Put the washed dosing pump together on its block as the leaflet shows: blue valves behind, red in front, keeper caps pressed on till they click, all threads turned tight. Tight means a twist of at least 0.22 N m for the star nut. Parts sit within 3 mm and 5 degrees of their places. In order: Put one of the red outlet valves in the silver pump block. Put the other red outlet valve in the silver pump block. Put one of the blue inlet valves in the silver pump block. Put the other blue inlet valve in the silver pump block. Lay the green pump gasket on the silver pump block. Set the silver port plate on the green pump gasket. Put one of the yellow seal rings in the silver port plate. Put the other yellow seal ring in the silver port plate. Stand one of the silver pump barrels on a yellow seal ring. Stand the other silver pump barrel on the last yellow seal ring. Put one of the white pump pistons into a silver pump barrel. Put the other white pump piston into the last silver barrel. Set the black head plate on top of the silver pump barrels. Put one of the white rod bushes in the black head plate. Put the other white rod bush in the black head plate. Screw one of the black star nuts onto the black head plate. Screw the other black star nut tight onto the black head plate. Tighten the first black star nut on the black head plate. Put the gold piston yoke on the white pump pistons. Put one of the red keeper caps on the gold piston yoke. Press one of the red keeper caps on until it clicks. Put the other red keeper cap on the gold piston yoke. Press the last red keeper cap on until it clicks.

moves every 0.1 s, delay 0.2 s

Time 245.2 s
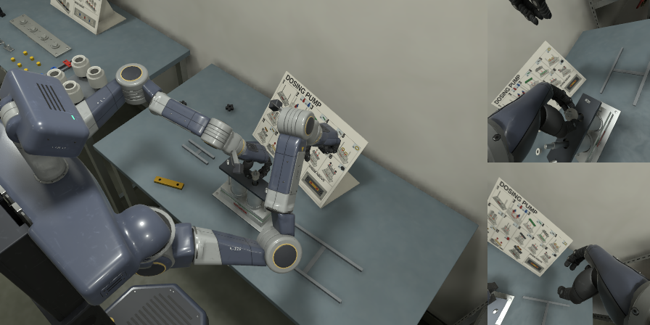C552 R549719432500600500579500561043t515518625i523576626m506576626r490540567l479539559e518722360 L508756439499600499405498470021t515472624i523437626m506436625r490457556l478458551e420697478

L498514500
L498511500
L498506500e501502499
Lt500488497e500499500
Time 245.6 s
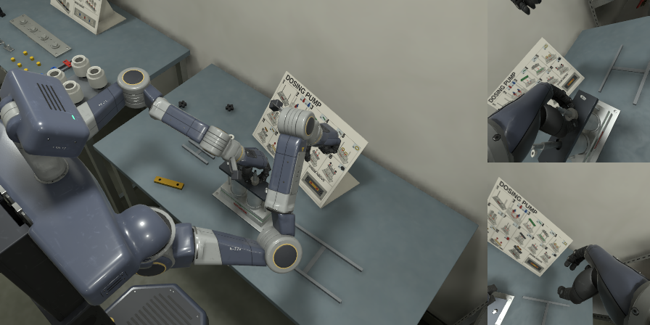C552 R549719432500600500579500561043t515518625i523576626m506576626r490540567l479539559e518722360 L508762439500600499405500470021t515472624i523437626m506436625r490457556l478458551e420702479

hold
hold
L498499500t501491498i499506498m500503499
Lt500497500i500502500m500501500
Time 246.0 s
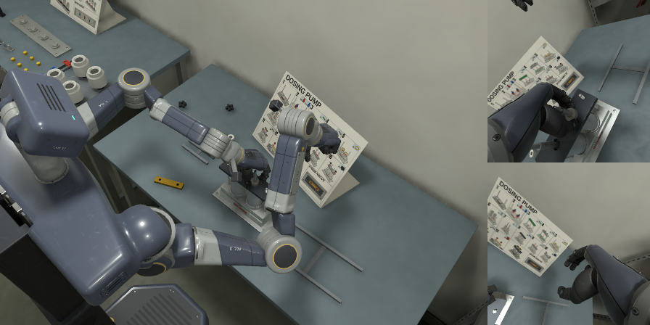C552 R549719432500600500579500561043t515518625i523576626m506576626r490540567l479539559e518722360 L508763439500600499405500470021t514472624i523437626m506435625r490457556l478458551e420702479

Lt500501500i500499500m500499500
Lt500502500i500498500m500498500
Lt500503500i500497500m500497500
Lt500504500i500496500m500496500
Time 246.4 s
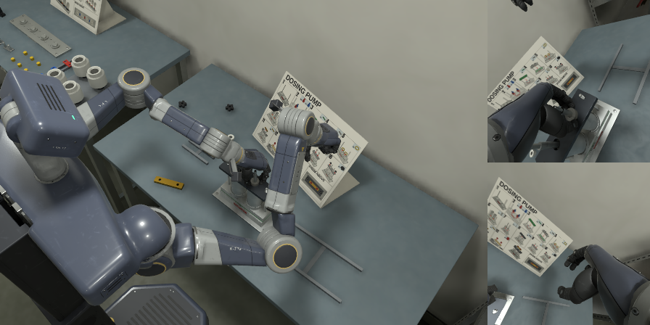C552 R549719432500600500579500561043t515518625i523576626m506576626r490540567l479539559e518722360 L508763439500600499405500470024t514474625i524436626m506434625r490457556l478458551e420702479

Lt501508500i500489500m500492500r500502504l500502503
Lt501506500l500501503
Li500494500r500502507l501502506
Li500499499r500500504l501501503
